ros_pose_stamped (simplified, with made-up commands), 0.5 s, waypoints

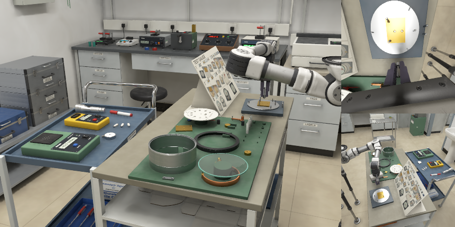R 531 -318 106, 0 1 -100, -97 -25 0, 10. Base. Camera 341 1399 632, 34 -87 -35, -93 -36 -2
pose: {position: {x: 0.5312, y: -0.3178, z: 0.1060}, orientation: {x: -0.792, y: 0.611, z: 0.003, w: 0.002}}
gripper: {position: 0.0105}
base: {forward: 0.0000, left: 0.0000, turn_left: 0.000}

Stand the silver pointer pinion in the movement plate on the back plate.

pose: {position: {x: 0.5443, y: -0.4005, z: 0.0666}, orientation: {x: -0.641, y: 0.767, z: 0.001, w: 0.002}}
gripper: {position: 0.0000}
